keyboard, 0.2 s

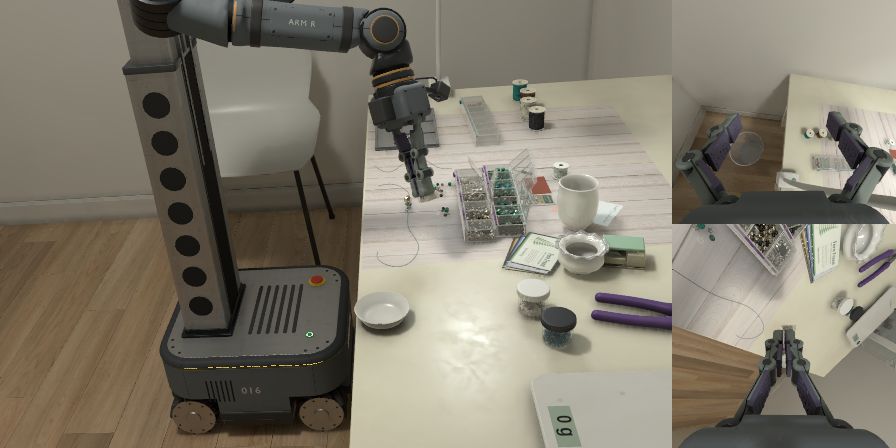R 81 506 989, 19 89 -41, 59 -44 -68, 2. L 279 272 1747, 83 56 -5, 4 -15 -99, 106. Camera 624, -5 49 87, 100 9 0

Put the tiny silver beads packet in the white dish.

R> a14 f2 s32 k4 e10 l3 x1
